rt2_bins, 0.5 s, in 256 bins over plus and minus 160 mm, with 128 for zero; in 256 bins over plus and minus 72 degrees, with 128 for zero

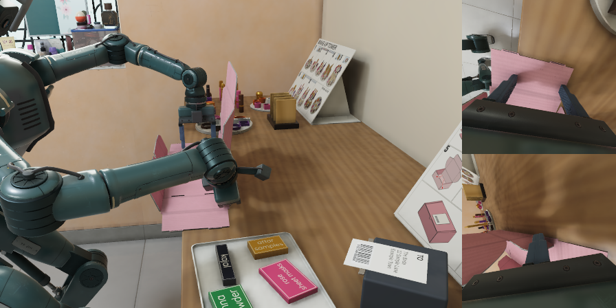R 567 -250 841, 28 68 -68, 0 -70 -71, 0. L 549 157 815, -1 -8 -100, 99 -11 0, 85. Base. Camera 396 -1076 1259, 19 91 -36, 98 -22 -3

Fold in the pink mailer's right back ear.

0 97 164 139 114 96 114 255 129 128 128 128 128 128 57 128 128 128
